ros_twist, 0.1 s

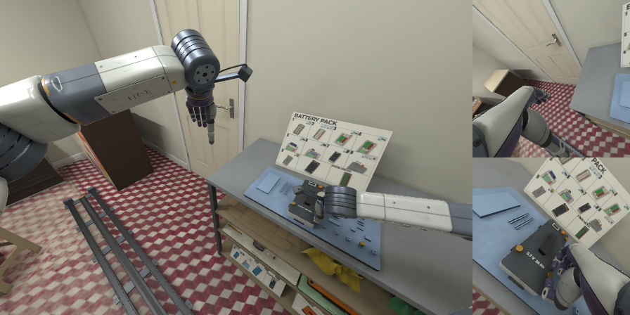R 411 -392 43, -1 -1 -100, 74 -67 -1, 8, tips 17 30 106, 18 63 108, 6 43 72, -10 41 62, -22 40 56. L 589 -40 341, 0 0 -100, -100 0 0, 96, tips 15 12 123, 21 -106 124, 4 -106 125, -13 -107 122, -28 -104 102. Base. Camera 135 -20 560, 79 -18 -58, -23 -97 0

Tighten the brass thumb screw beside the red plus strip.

right_twist: {linear: {x: 0.002, y: 0.001, z: 0.003}, angular: {x: -0.02, y: -0.02, z: 1.80}}
right_gripper: {position: 0.007}
right_thumb: {thumb_x: 0.006, thumb_y: 0.010, thumb_z: -0.003}
right_index: {index_x: 0.000, index_y: 0.000, index_z: 0.000}
right_middle: {middle_x: 0.000, middle_y: 0.000, middle_z: 0.000}
right_ring: {ring_x: 0.001, ring_y: -0.005, ring_z: 0.018}
right_little: {little_x: -0.003, little_y: 0.001, little_z: 0.015}
left_twist: {linear: {x: 0.000, y: 0.000, z: 0.000}, angular: {x: 0.00, y: 0.00, z: 0.00}}
left_gripper: {position: 0.096}
left_thumb: {thumb_x: 0.000, thumb_y: 0.000, thumb_z: 0.000}
left_index: {index_x: 0.000, index_y: 0.000, index_z: 0.000}
left_middle: {middle_x: 0.000, middle_y: 0.000, middle_z: 0.000}
left_ring: {ring_x: 0.000, ring_y: 0.000, ring_z: 0.000}
left_little: {little_x: 0.000, little_y: 0.000, little_z: 0.000}
cmd_vel: {linear: {x: 0.000, y: 0.000}, angular: {z: 0.00}}
